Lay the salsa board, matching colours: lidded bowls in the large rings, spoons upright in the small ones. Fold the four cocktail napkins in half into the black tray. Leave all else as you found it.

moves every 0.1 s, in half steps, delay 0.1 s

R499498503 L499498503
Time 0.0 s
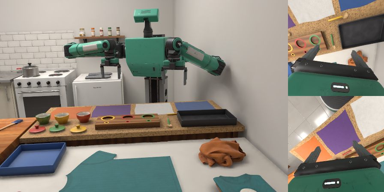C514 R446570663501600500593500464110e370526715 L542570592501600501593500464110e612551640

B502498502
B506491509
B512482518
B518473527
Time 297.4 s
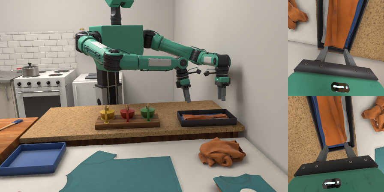C514 R562594593519598490502489401055e461531576 L609596594501599488498512599046e595543692

L494548487490500498494
L494554487490500498500
L497554488491500500500
L496550491493500499500
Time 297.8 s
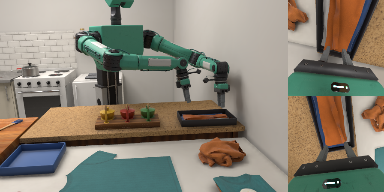C514 R562594593519598490502489401055e461531576 L609607591502598482498518598040e593548693

L496544495
L497534497497500499500
L497524499
L497510499e496500491
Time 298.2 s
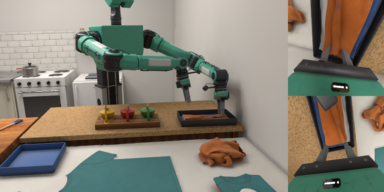C514 R562594593519598490502489401055e461531576 L608616590502598480498520598040e591552692

hold
hold
hold
L498496501500500500460
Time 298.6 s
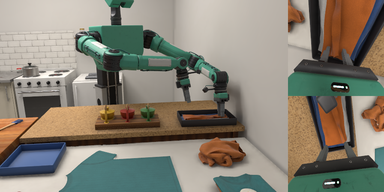C514 R562594593519598490502489401055e461531576 L608617589502598479498521598040e591552692

hold
hold
hold
hold
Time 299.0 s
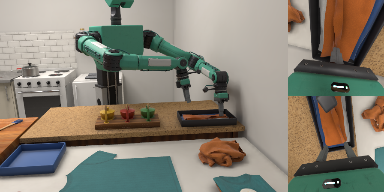C514 R562594593519598490502489401055e461531576 L609617589502598479498521598000e591552692

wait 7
L497492499502500499500
L497486497506500499500
L497482497506500499500
L496484495506500499500
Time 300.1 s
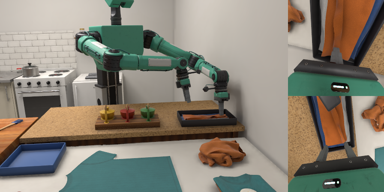C514 R562594593519598490502489401055e461531576 L609615589502598482498518598000e591550690

L497488497506500499500
L497488497506500499500
L498492501
hold
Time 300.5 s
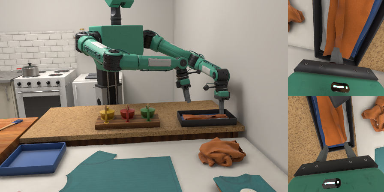C514 R562594593519598490502489401055e461531576 L609613588502599486498514599000e590549687

hold
hold
L495498502493500499540
L493500505487500499500
L492502508483500501500
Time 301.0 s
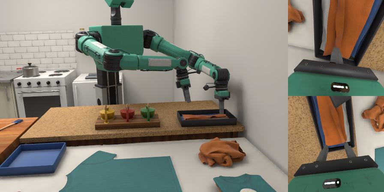C514 R562594593520598490502489401055e461531576 L608614588502599483498517599010e591550690

L492504508482500499500
L493510505487500499500
L494514501491500500500
L496514500
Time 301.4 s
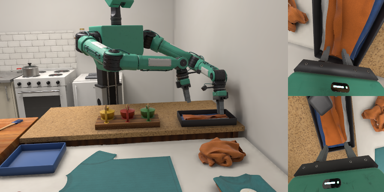C514 R562594593519598490502489401055e461531575 L607616590502596473498527596040e592553696

L496512500497500499500
L496508502498500501500
L496506502498500501500
hold
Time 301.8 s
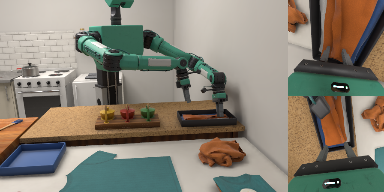C514 R562594593519598490502489401055e461531575 L607619589502596471498529596040e591555697

hold
hold
L498498501500500500460
hold
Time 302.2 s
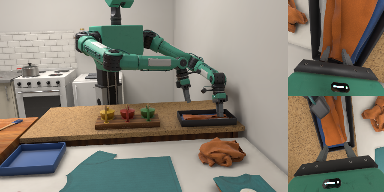C514 R562594593519598490502489401055e461531576 L607619589502596471498529596029e591555697

hold
hold
hold
hold
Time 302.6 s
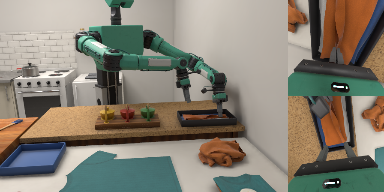C514 R562594593519598490502489401055e461531576 L607619589502596471498529596002e591555697

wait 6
L496494500502500499500
L496490500504500500500
L497484499508500499500
L498482501511500500500
L496480500511500500500
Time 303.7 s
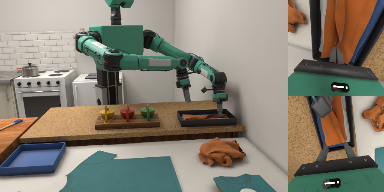C514 R562594593519598490502489401055e461531575 L607617589502597475498525597002e591553694

L496480500511500500500
L497482499511500500500
L498484501511500500500
L496486500509500500500
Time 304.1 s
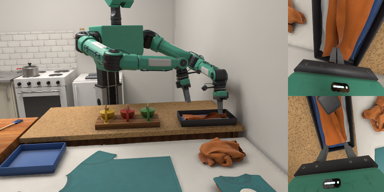C514 R562594593519598490502489401055e461531576 L607614589502598482498518598002e591550690

L496490502506500499500
hold
L498496501
hold
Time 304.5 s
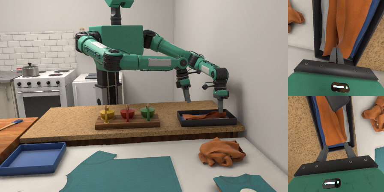C514 R562594593519598490502489401055e461531576 L607612589502599486498514599002e590549689

hold
L498502496503500501500
L498508495504500500500
L497510493506500499500
L497510493506500499500
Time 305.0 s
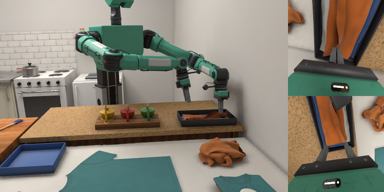C514 R562594593519598490502489401055e461531576 L607614588502599488498512599002e589549685

L499508494504500500500
L498508496504500500500
hold
hold
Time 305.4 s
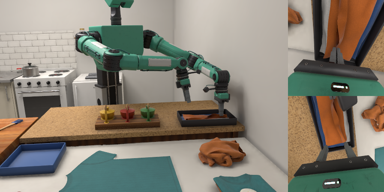C514 R562594593519598490502489401055e461531576 L608616587502600492498508600002e587549682

hold
hold
L497498499500500500538
hold
hold
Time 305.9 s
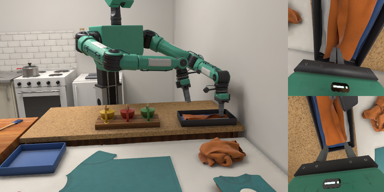C514 R562594593519598490502489401055e461531576 L608616586502600492498508600015e587549682

L496496502
hold
hold
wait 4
R492494501 L495488502497500499500
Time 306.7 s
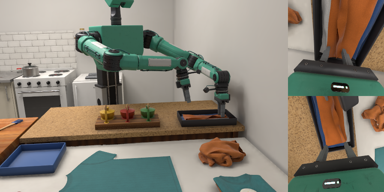C514 R562594593519598490502489401055e461531576 L608616586502600492498508600040e587549682

R487492499 L493480503495500498500e509492509
R480488500 L491470504493500499500
R477486502 L487466506491500500500
R476486500 L474474505491500500500
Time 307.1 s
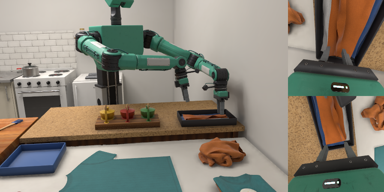C514 R559592593520598490502489401055e458530574 L606611587502599487498513599040e590548686

R475486498 L465486505493500499500
R476486500 L462494504496500500500
R478486499 L467496504
R484490498 L473496503498500501500
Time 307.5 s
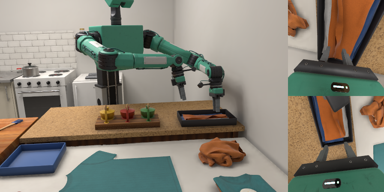C514 R554590593520598490502489401055e454529571 L600610588503599483498517599040e591549690

R487492501 L479496503
hold
L494498501
hold
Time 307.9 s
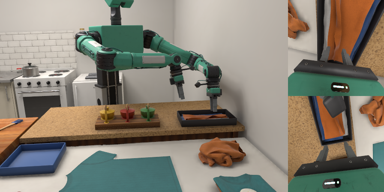C514 R553589593520598490502489401055e453528570 L597609588502598483498517598040e591550691

hold
L498502501498500501493
L496508502497500499500
L496514502497500499500
L494516501496500500500
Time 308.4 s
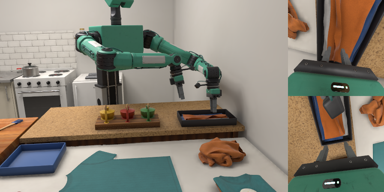C514 R553589593520598490502489401055e453528570 L597611588502598481498519598033e591551691

L496518500
L496518502496500500500
L494516501
L494514501497500499500
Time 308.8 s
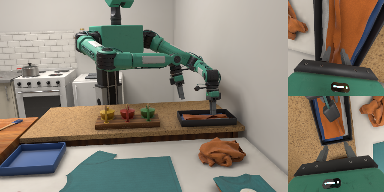C514 R553589593520598490502489401055e453528570 L596616588502598479498521598033e590553693

L496510500497500499500
L496508502
L498502501498500501500
hold
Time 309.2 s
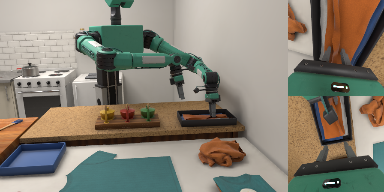C514 R553589593520598490502489401055e453528570 L596618588502597477498523597033e590555693

hold
hold
L496498502500500500467
hold
hold
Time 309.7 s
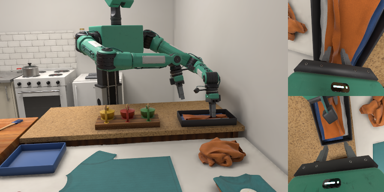C514 R553589593520598490502489401055e453528570 L596618588502597477498523597013e590555693

hold
hold
hold
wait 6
L498492501502500499500
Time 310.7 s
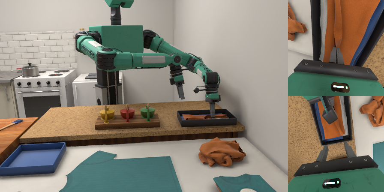C514 R553589593520598490502489401055e453528570 L596618588502597477498523597001e590555693

L497484499504500498500
L497478497506500499500
L497474497509500500500
L497472497511500500500e498476470
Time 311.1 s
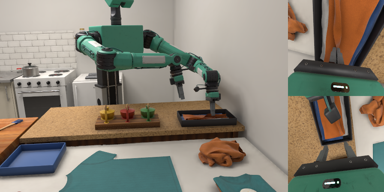C514 R553589593520598490502489401055e453528570 L596614587502598481498519598001e590553691

L496472495511500500500
L499476492513500499500
L499480487515500500500
L497482484517500499500
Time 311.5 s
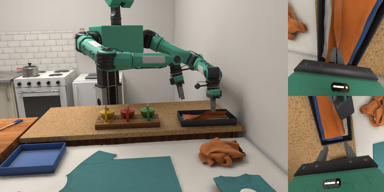C514 R553589593519598490502489401055e453528570 L596610585502599490498510599001e588548684

L498486481517500499500
L498492481517500499500
L498496481517500499500
L498500481515500500500
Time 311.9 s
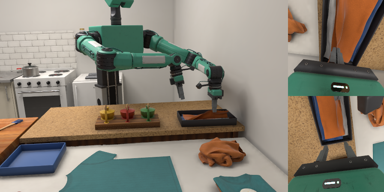C514 R553589593520598490502489401055e453528570 L596608581502600503498498600001e582544672

L498502486513500501500
L498504490509500500500
L498502495506500499500
hold
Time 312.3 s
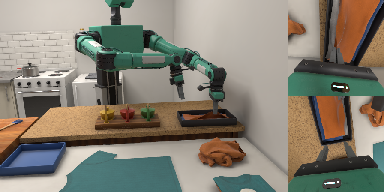C514 R553589593520598490502489401055e453528570 L597609578502599510498490599001e576542664

hold
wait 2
L496498502
L496502502502500499500
L496508500506500499500
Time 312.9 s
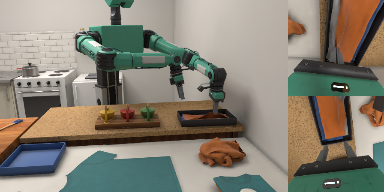C514 R553589593520598490502489401055e453528570 L596609578502599510498490599001e576542663

L498510501509500500500
L496506502507500501500
L497504503504500500500
hold
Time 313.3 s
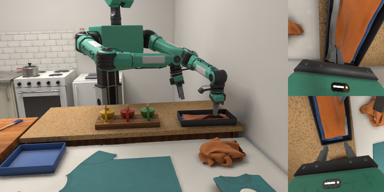C514 R553589592520598490502489401055e453528570 L596612578501599515498485599001e571541658

hold
L497496503
hold
hold
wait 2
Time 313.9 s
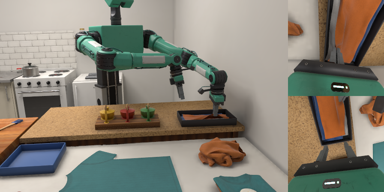C514 R553589593520598490502489401055e453528570 L596612578501599516498484599001e571541658

hold
L496498506500500500526
hold
L497498503
hold
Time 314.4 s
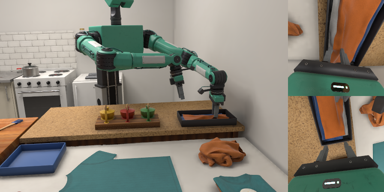C514 R553589593520598490502489401055e453528570 L596612578501599516498484599027e571541659

hold
hold
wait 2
L498484505497500499538
L501470506493500499500
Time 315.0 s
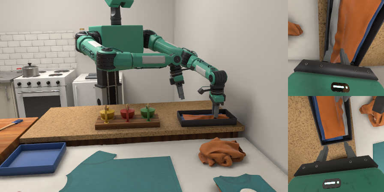C514 R553589593520598490502489401055e453528570 L596612578501599516498484599027e572541659

L505456511489500500500
L510452517487500499500
L515454528487500499500
L518458536487500499500e548496560
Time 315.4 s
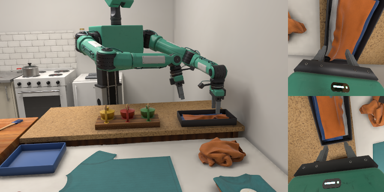C514 R553589593520598490502489401055e453528570 L598603580502600508498492600065e582541670

L519460538485500500500e546494560
L517460538485500500500
L516464537487500501500
L514468531489500500500
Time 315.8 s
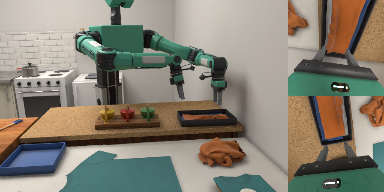C514 R553589593520598490502489401055e453528570 L602595588502600497498503600065e592540684

L510476524491500500500
L505482517494500501500
L502490510
hold
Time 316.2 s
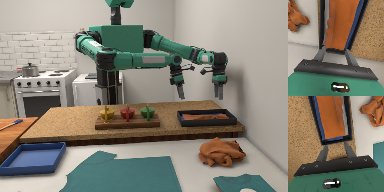C514 R553589593520598490502489401055e453528570 L605591592502600491498509600065e595540690

hold
hold
hold
L496496502
R490494507500500500540 L491494510500500500540
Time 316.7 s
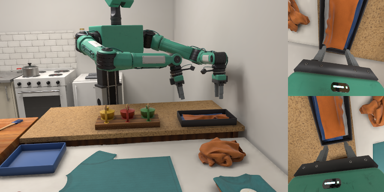C514 R553589593519598490502489401055e453528570 L605591592502600491498509600065e595540690

R479490518500498500540 L484488522498498501540
R465484535498498501540 L472482541496498502534
R452478550496498502534 L461476556496498502500
R446474557497496503500 L456474568496496502500
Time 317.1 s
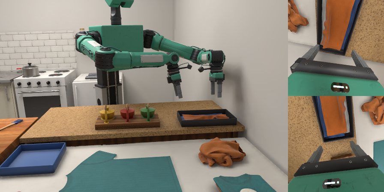C514 R547586599519598489503488401095e450527569 L600588600501599489497511599110e598541699

R444474557497496503500 L454472569496496502500e519498564
R444474557495496504500 L454474569497496503500
R444474555495496504500 L453472567495496504500
R444474555497496503500 L453472567495496504500
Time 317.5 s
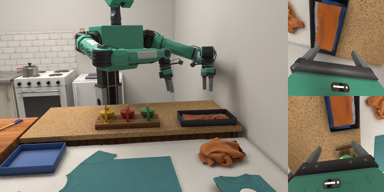C514 R536581611517598486507485401110e448524567 L591583614500599486494514599110e602541713

R444474557497498503500 L451472567497496503500
R444474557497498503500 L451474567497496503500
R446474557497496503500 L453474567495496504500
R446474557497496503500 L454474569495496504500e506484559
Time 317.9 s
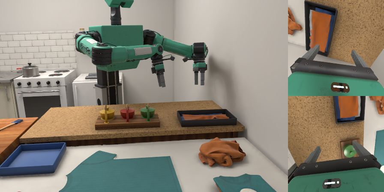C514 R525576622516598484509483402110e448522567 L582577628498598482491517598110e603540726

R444474557495496504500 L454472569497496503500
R445476555495496504500 L454474564496496502500
R450478550 L458476558497498503500
R459482540499498503500 L465480548497498503500
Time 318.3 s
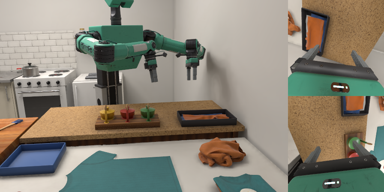C514 R514571634514597482512480403110e452520568 L573572641497598479488520597110e604536738

R467486530499498503500 L473484538
R478490520 L482490523
L491494510
hold
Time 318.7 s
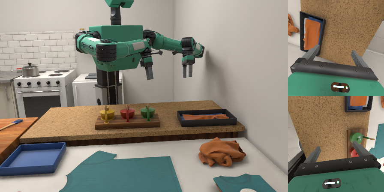C514 R510569638513597482513480403110e454519569 L569570647496598478487521597110e604535743

hold
hold
hold
hold
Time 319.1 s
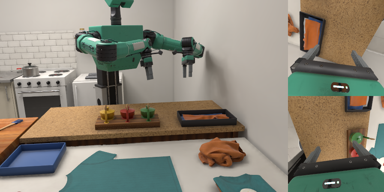C514 R510569638513597482513480403110e454519569 L569570647496598479487521597110e604535743

hold
hold
hold
hold
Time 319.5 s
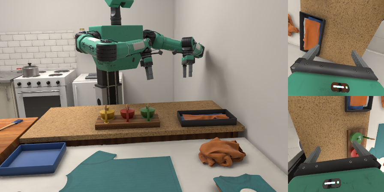C514 R510569638513597482513480403110e454519569 L570570647496598479487521597110e604535743

hold
hold
hold
hold
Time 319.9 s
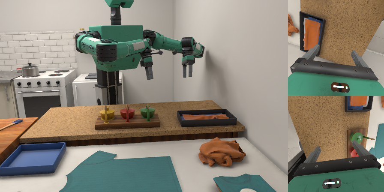C514 R510569638513597482513480403110e454519569 L570570647496598479487521597110e604535743

done
